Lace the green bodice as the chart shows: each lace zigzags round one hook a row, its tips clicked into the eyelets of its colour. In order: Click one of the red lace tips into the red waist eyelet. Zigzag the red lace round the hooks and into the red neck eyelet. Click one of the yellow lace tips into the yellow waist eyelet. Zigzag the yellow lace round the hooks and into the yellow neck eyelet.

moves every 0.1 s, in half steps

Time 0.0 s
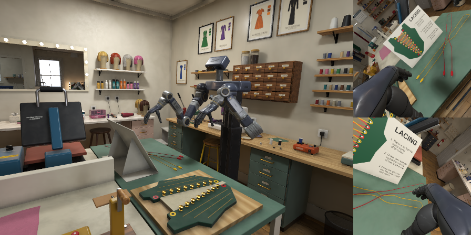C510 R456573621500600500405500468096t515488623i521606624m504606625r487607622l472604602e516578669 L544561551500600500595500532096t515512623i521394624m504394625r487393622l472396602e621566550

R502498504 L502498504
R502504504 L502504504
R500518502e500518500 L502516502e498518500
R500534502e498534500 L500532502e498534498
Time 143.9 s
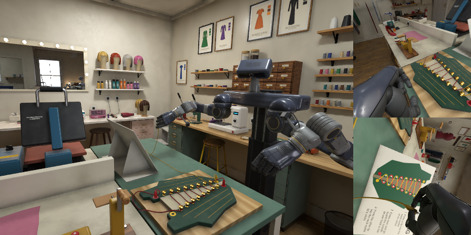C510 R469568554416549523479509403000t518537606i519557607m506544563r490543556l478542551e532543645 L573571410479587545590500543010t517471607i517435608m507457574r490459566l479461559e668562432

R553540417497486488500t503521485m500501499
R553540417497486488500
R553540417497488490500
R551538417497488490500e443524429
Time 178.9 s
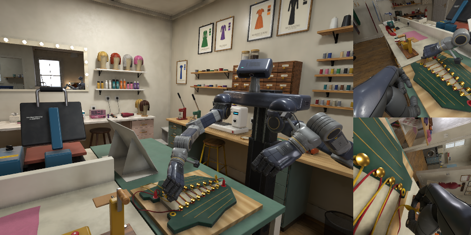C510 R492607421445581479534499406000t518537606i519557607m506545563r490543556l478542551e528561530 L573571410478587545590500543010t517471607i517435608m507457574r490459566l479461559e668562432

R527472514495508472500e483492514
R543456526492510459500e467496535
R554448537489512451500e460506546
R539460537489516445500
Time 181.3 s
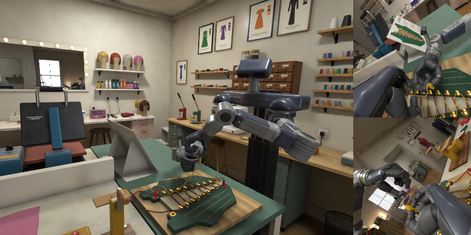C510 R528582456581485444443498418000t518537606i519557607m506545563r490543556l478542551e541608572 L521575448498600502583503445010t517471607i517435608m507457574r490459566l479461559e614551423

hold
hold
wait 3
R502500500
hold
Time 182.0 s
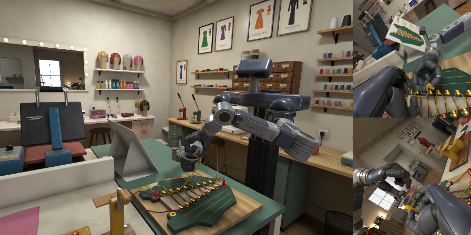C510 R528582456582485444443497418000t518537606i519557607m506545563r490543556l478542551e541608572 L521575448498600501582503443010t517471607i517435608m507457574r490459566l479461559e614551423

hold
hold
L512506517504500504500
L521512530507500505500
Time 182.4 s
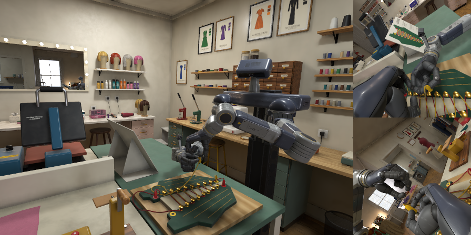C510 R528582456582485444443497418000t518537606i519557607m506545563r490543556l478542551e541608572 L522576450496600503582505443010t517471607i517435608m507457574r490459566l479461559e615552423

L525514532504500504500
L523514530504500504500
L516516525
L510516517e510504499
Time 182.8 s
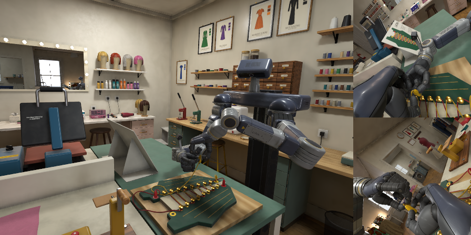C510 R529582456582485444443497418000t518537606i519557607m506545563r490543556l478542551e541608572 L526580456494600506582508444010t517471607i517435608m507457574r490459566l479461559e620558423

L503518510e504502500
L500518504e498510502
L500510504
hold
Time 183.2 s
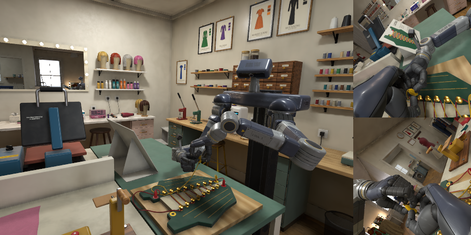C510 R529582456582485444443497418000t518537606i519557607m506545563r490543556l478542551e541608572 L526583456494600506582508444010t517471607i517435608m507457574r490459566l479461559e621559423

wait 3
Lt500495500i501505500
hold
Li500505500
Li500505500
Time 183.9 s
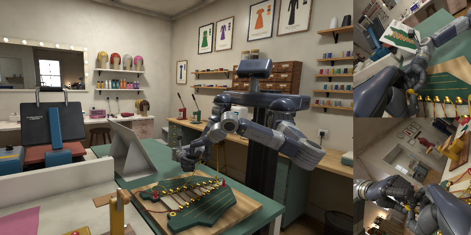C510 R529582456582485444443497418000t518537606i519557607m506545563r490543556l478542551e541608572 L526583457494600506582508444004t517467607i518440608m507457574r490459566l479461559e621559423

Lt500499500i500505500
Lt500498500i501505500
Rt504521486i504481486 Lt501499498i501503498
L502500502t501491495i502509494m500500498r500500498l500499498
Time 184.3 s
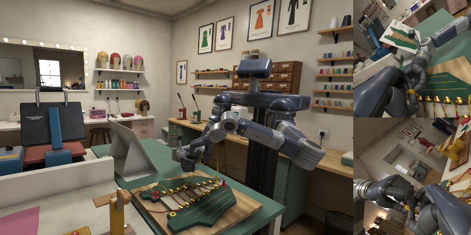C510 R529582456582485444443497418000t518537606i519557607m506545563r490543556l478542551e541608572 L526583457494600506582508444002t518466607i519443609m507457574r490459566l479461559e621559423

Lt502484490i503515489m500500497r500500497l501500497
Lt502482489i504517488l501499497
Lt502482489i504519488m500500497r500500497l501499497
Lt501485492i503516491m500500497r500500497
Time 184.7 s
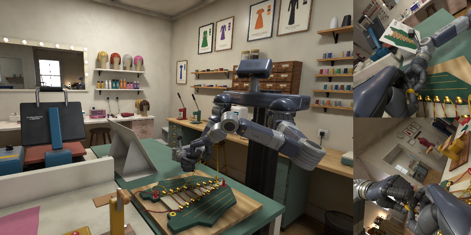C510 R529582456582485444443497418000t518537606i519557607m506545563r490543556l478542551e541608572 L526583456494600506582508444000t518465606i518443608m507456570r490459562l479460555e621559423

Lt501489494i502512493m500500497l500500498
Lt501491495i502510494m500500497r500500497l500500498
L502500504t501490494i501511493m500500497l500500498
Lt501487493i498513492m500500497r500499497l500499498
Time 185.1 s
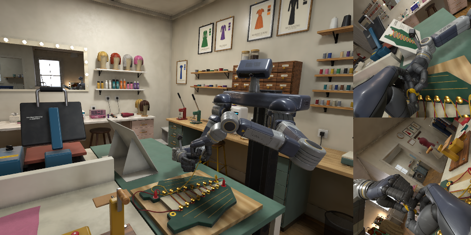C510 R529582456582485444443497418000t518536607i519556606m506545563r490543556l478542551e541608572 L526583456494600506582508444000t519465606i525444608m507456566r490459559l479460553e621559423

Lt501485491i499515490m500500497l500499498
Lt501482489i497516489
Lt503481488i502518487m500499498r500499499l500499499
Rt502512493i502490494 Lt505479486i504520485
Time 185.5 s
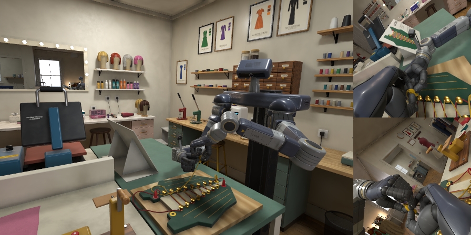C510 R529582456582485444443497418000t518536607i519557607m506545563r490543556l478542551e541608572 L526583457494600506582508444000t516465606i519444608m507456563r490458557l478459551e621559423

Rt501500500i500499500 Lt505478486i504521485
Rt500498500i500501500 Lr499499499
Rt500497500i499503500
Rt500496501i499504499
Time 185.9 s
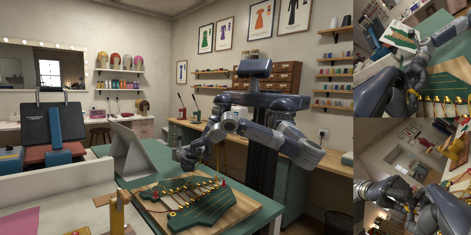C510 R528582456582485444443497418004t518534607i519559607m506545563r490543556l478542551e541608572 L526583456494600506582508444000t517465606i519444608m507455563r490457556l478458551e621559423

Rt500494500i499507500m500499503r500499502l500499501 Lt503481488i504518487m500499499r500499499
Rm500499506r500499504l501498505 Lt502485492i503514491m500499498r500499498l500499499
Rl500499503 Lt502489494i502511493r500499499
Rm500500506r500499506l501498505
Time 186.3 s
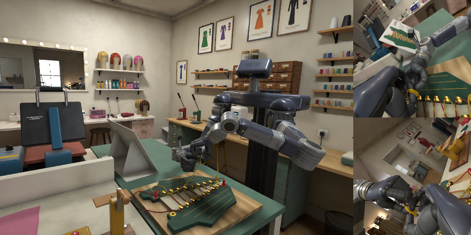C510 R528582456582485444443497418012t518528607i518565607m506544568r490541560l478540555e541608572 L526583456494600506582508444000t517465606i520444609m507454561r490457555l478457550e621559423

Rm500500505r500499505l501499504 Lm500500501
Rm500499505r500499505
Rr500500502
Rr500500501l500500501
Rm500500501r500500501
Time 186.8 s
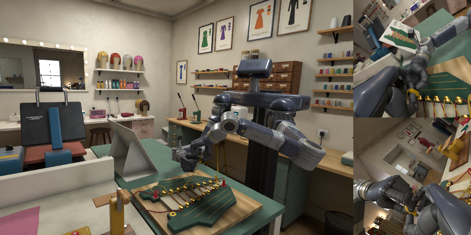C510 R529582456582485444443497418011t518528607i518565607m506543574r490540565l479539559e541608572 L526583456494600506582508444000t517465606i522445608m507454562r490456555l478457550e621559423

R493498513l500500501
R476498528
R460492550
R450482571e487496531
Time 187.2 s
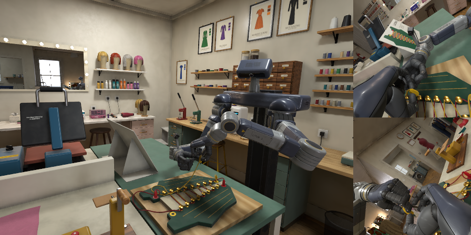C510 R524581461581485444443498418011t518528607i518565607m506543574r490540566l479539560e540608574 L526583456494600506582508444000t517465606i522445608m507454562r490456555l478457550e621559423

R449474583498498502500e485496537
R457472584499498506500e489496533
R470476569497498514500 L503498488498496500500
R484482544496496526500 L505494461494490501500
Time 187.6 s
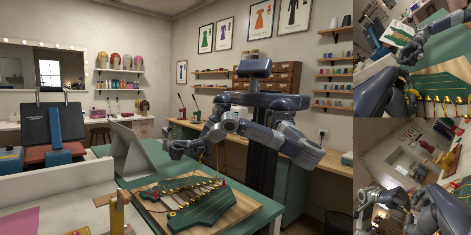C510 R514576478582489445444494418011t518528607i518565607m506543574r490540566l479539560e539608582 L526583455494600505583508445000t517465606i522445608m507454562r490456555l478457550e621559423

R491484529495496535500 L506490435490486501500
R489484533497496538500 L508488413486480499500
R488480545499496538500 L503488401484476499500t503489495r500500501l501501501e517470492
R487478551501498536500 L493488400482476502500
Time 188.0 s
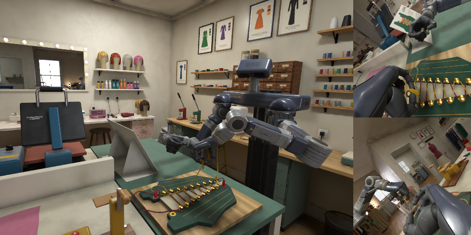C510 R511574486584511447450477416011t518528607i518565607m506543574r490540566l479539560e534605584 L527581437494600495590503457000t517465606i522445608m507454562r490456555l478458550e625555422

R487476553503500536500 L481492403482476502500t501489495
R487476553505500538500 L469496406482474502500t501488494i499512493
R487478553509500537500 L464500409482474502500
R487478553511502535500e471472533 L460502409480472502500t502485492i500514491e464474503
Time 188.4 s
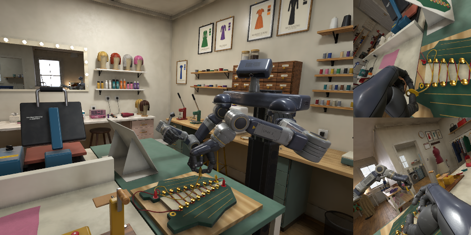C510 R508570496578533448457469415011t518528607i518565607m506543574r490540566l479539560e529601590 L522580417495598483596500472000t517465606i521445608m507454562r490457556l478458551e622551421

R489478551513502535500 L465508407480472500500t503483490i502516489e466476505
R491478551515502533500 L479514405482474502500t503481489i503518487e470488505
R490478549515504533500 L500522408482478502500t504479487i504520485
R490478549517506533500 L524528409482478502500t504477485i505522483
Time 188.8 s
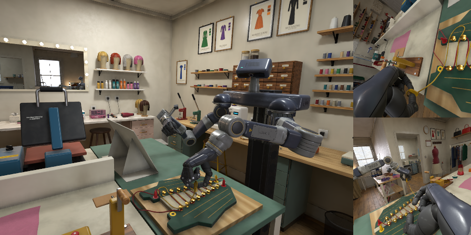C510 R504566509563560451464467413011t518528607i518565607m506543574r490540566l479539560e524595597 L517583393500595468600497494000t516465606i519444609m507454562r490457556l478458551e617548422

R492478549519506530500 L540530412486480501500
R492480547519508530500 L550532413488482501500t504478486i504521485e522512496
R492480545521508530500 L551532415488484501500t504482490i504517489m500500499r500500499l500499499e524512498
R492482545523508528500 L551530415488486501500t503487493i503513492r500499498e516516499
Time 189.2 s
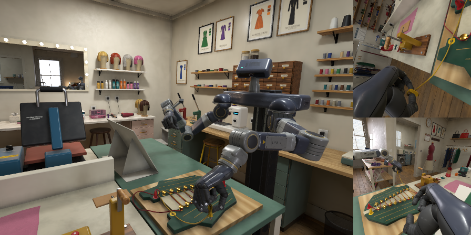C510 R501563519544580459465472410011t518528607i518565607m506543574r490540566l479539560e519587604 L527590373505591459600498508000t516465607i519444609m507454562r490457556l478458551e622551421

R490482545522510526500 L549530419490486501500t503488494r500500499e512518501
R490482545522512526500 L545528426490486501500i503512493e508514501
R492482545522512526500 L538522436492490501500m500500501l500501501e500512502
R494482545524512526500 L532518451e496510502
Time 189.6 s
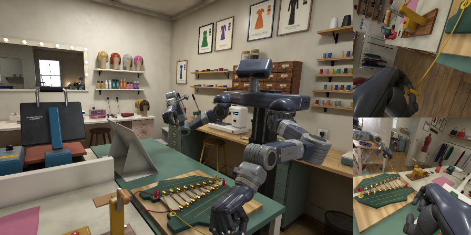C510 R498560529523593471462481409011t518528607i518565607m506543574r490540566l479539560e516578611 L536596356509588454598499518001t516465607i518445609m507454561r490457555l478458550e624554422

R492484543524514524500 L527518461
R492484541524514522500 L523516466
R492484541526514522500 L518510474
R492484541526516522500e495434539 Lt503486493i503513492l501500500
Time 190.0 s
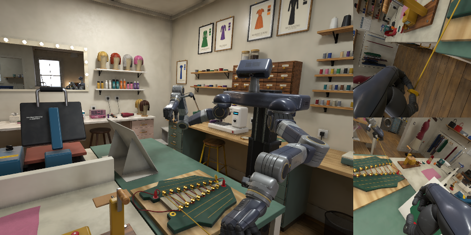C510 R495556539503599488455491411011t518528607i518565607m506543574r490540566l479539560e514568616 L540600348509589454598500518001t517465607i518445609m507454562r490457555l478458551e623556422

R493486537524516520500e505422552 Lt503484491i504515490
R497488530520514516500e510430547 Lt503482489i504517488
R498490524517512512500e507446530 Lt503480488i504519487
R498492522515510511500e503462514 Lt504478486i505521485
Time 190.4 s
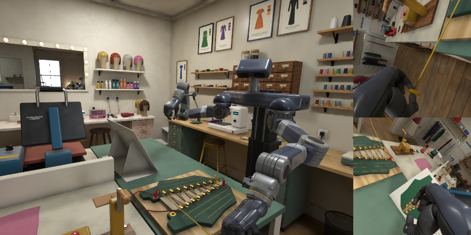C510 R493554547490599504446498416011t518528607i518565607m506543574r490540566l479539560e515553626 L541600348509588454598500518000t517465607i519444609m507454562r490457555l478458551e623556422

R497494516511508509500 Lt504476484i505522483
hold
R502498502502500502500
hold
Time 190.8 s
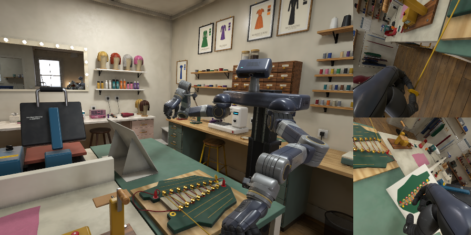C510 R492553549486599510443500418011t518528607i518565607m506543574r490540566l479539560e515550627 L541600348509588454598500518000t517465607i519444609m507454562r490457555l478458551e623556422

R504498500
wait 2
R504498498
R506498497
hold
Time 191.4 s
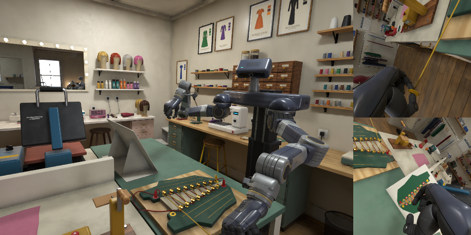C510 R492553549486598510443500418011t518528607i518565607m506543574r490540566l479539560e515550627 L541600348509588454598500518000t517465607i519444609m507454562r490457555l478458551e623556422

hold
hold
L489500515
L471504535
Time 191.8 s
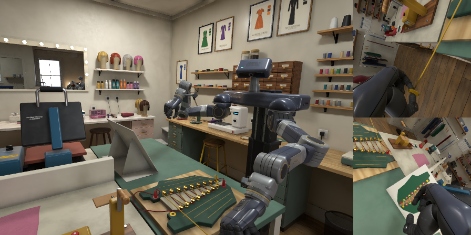C510 R492553549486598510443500418011t518528607i518565607m506543574r490540566l479539560e515550627 L540600349509588454598500518000t517465607i519444609m507454562r490457555l478458551e623556422

L451506557t504478485i505521484
R500500502 L440506570t503482489i504518488m500500499
L437506576t503486492i503514491r500499499l500499499e474494504
L437506578502500500500t502488494i502512493
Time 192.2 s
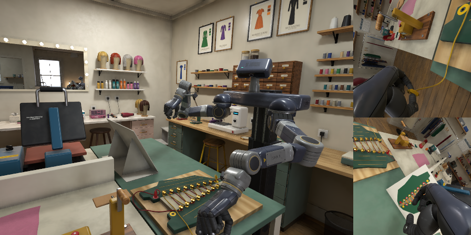C510 R492553549486598510443500418011t518528607i518565607m506543574r490540566l479539560e515550627 L527602363509588454598500518000t516465607i518444609m507454562r490457555l478458550e619556423

L440504574512506501500t503487493i503513492r499500500
L444504571524512504500i501512492m500500501r500501501l500501501
L446504573530514503500t502488493
L447504575530514503500i501512492e449500517
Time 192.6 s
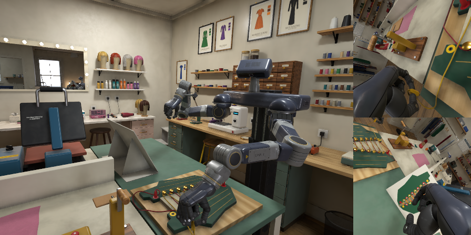C510 R492553549486598510443500418011t518528607i518565607m506543574r490540566l479539560e515550627 L512604381504595470600499510000t517465607i522445609m507454562r490457556l477458551e610557425

L450502571528514503500l501500500
L456500566529516505500
L463500574527516506500
L469498581521516506500
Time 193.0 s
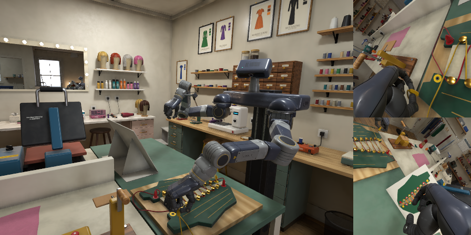C510 R492553549486598510443500418011t518528607i518565607m506543574r490540566l479539560e515550627 L503605396499599488600501499000t517465607i520445609m507454562r490457556l478458550e601558429

L477498576519516506500
L486504566519516506500
L493520539511510505500e495514507
L499532516
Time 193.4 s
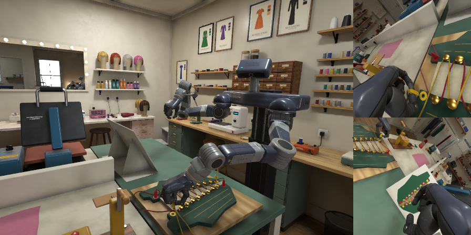C510 R492553549486598510443500418011t518528607i518565607m506543574r490540566l479539560e515550627 L499608410494600500599506489000t517465607i520445609m507454562r490457556l478458550e600562430

L502522504
hold
hold
hold
L502506502498500504500
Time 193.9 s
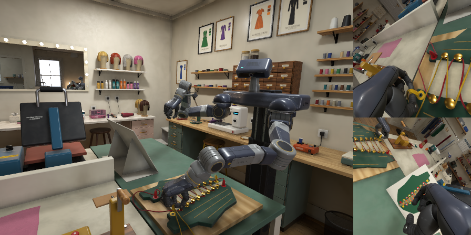C510 R492553549486598510443500418011t518528607i518565607m506543574r490540566l479539560e515550627 L499610410494600500599506489000t517465607i520445609m507454562r490457556l478458550e600563431

L500514504497500506500
L500516502496500504500
L502512500
L502508502
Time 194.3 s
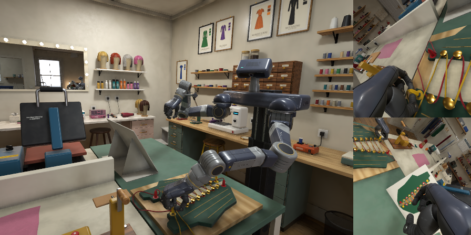C510 R492553549486598510443500418011t518528607i518565607m506543574r490540566l479539560e515550627 L498612410491600498599509489001t517465606i520445609m507454562r490457556l478458550e602566431

L502508502t502485493i502514491
L502508502t502483491i502516489
L502508500t503481489i503518487
L502510500t504479487i505520485
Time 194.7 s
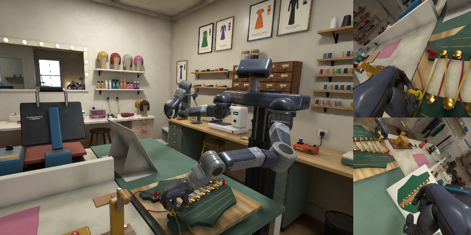C510 R492553549486598510443500418011t518528607i518565607m506543574r490540566l479539560e515550627 L498613410491600498599509489001t516465606i519445609m507454562r490457556l478458550e601566431

Lt504477486i505522483
L502510502t504476485i505523482
L502512502
L504516502
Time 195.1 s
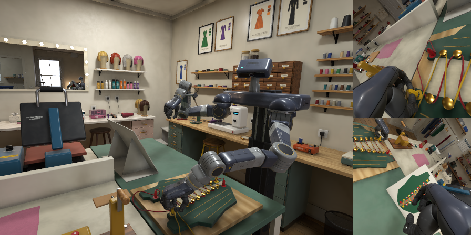C510 R492553549486598510443500418011t518528607i518565607m506543574r490540566l479539560e515550627 L498613410490600498599509489001t516465606i519444609m507454562r490457556l478458550e601566431

L504522502
L504528502
L506532503
L504526504
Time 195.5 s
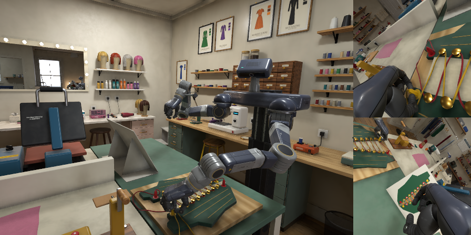C510 R492553549486598510443500418011t518528607i518565607m506543574r490540566l479539560e515550627 L498615410490599498599510489001t516465606i519444609m507454562r490457556l478458550e601568432

hold
hold
L504514502t502487494i502513493
L504506500500500500500t500500501i500501500
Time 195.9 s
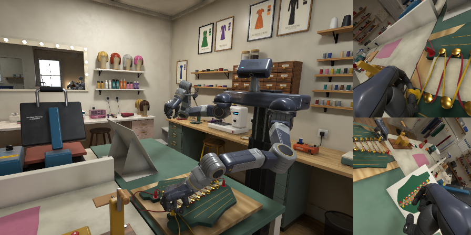C510 R492553549486598510443500418011t518528607i518565607m506543574r490540566l479539560e515550627 L498615410490599498599510489001t516465606i519444609m507454562r490457556l478458550e601567432

L502502500t500502500i500499500
L502500502t499503501i499497500
L504498502t500504500i499496500
Lt500507499i499490499m500501503r500501502l500501501
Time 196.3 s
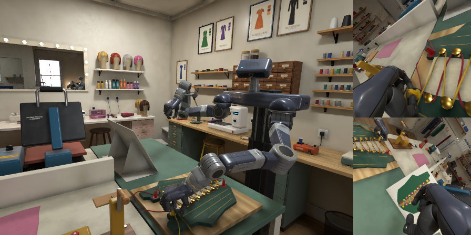C510 R492553549486598510443500418011t518528607i518565607m506543574r490540566l479539560e515550627 L498615410490599498599510489005t516468607i519442609m507454562r490457556l478458550e602568431

Lt501505499i499492499m500502507r500503503l501502505
Lt501501500i499495499m500502507r500502506l500501504
Lm499501507r500501504l501502504
Lt501498500m499500505r500500503l500501504
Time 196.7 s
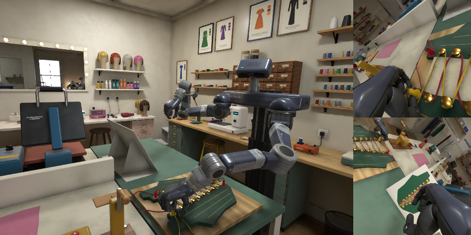C510 R492553549486598510443500418011t518528607i518565607m506543574r490540566l479539560e515550627 L498615410490599498599510489011t516472606i517434608m507457570r490460561l478460555e602568431

L502494500t501499500m500500504r500500502l501501504
L502474500r500500502
L502450502502498500500i500501500r500500502
L502430502504496500500r500500502l500500501e497462488
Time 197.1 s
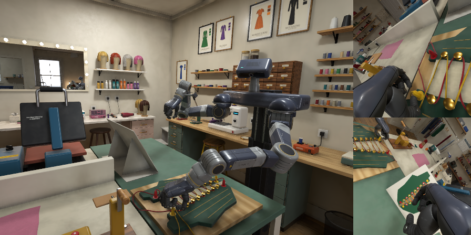C510 R492553549486598510443500418011t518528607i518565607m506543574r490540566l479539560e515550627 L498609410490599498599510489010t517471606i517434608m507457574r490460563l479461559e602566430

L504414500506494499500r500500502e497456488
L516406499510490501500r500500502e509460485
L532410499514488501500e524464482
L556432497518486500500e544478478
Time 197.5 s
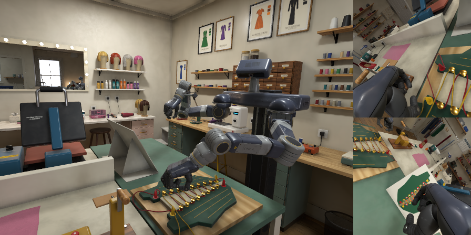C510 R492553549486598510443500418011t518528607i518565607m506543574r490540566l479539560e515550627 L501590410489599505599511497010t517471606i517435608m507457574r490460566l479461559e606557427

L576454495520482500500
L590470496522482500500
L596478497522482498500
L600478497522482498500
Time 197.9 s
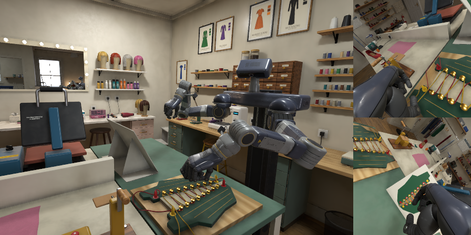C510 R492553549486598510443500418011t518528607i518565607m506543574r490540566l479539560e515550627 L520582410488598518599510513010t517471606i517435608m507457574r490460566l479461559e623558422

L604478499520484500500e588514498
L606478498520484500500e591512504
L606478498520484498500e585512510
L604478497520484498500e580510515
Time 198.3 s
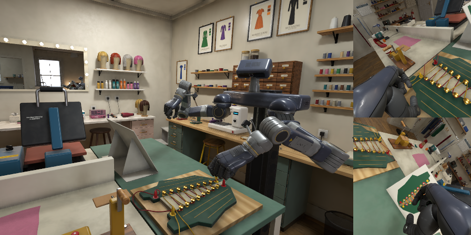C510 R492553549486598510443500418011t518528607i518565607m506543574r490540566l479539560e515550627 L543577410484594531596507527010t517471606i517435608m507457574r490460566l479461559e644562423

L604478497520484498500
L604480499520486500500
L600480499518486500500
L582482499516488499500e552504523
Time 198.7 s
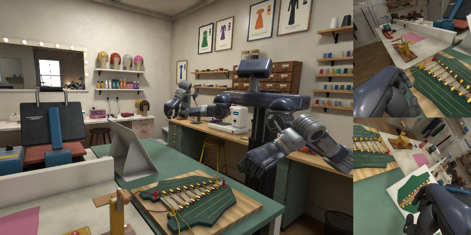C510 R492553549486598510443500418011t518528607i518565607m506543574r490540566l479539560e515550627 L565573410480589541592503539010t517471606i517435608m507457574r490460566l479461559e660565429

L560486499512492499500e538498517
L532494501506496499500
L510498501
hold
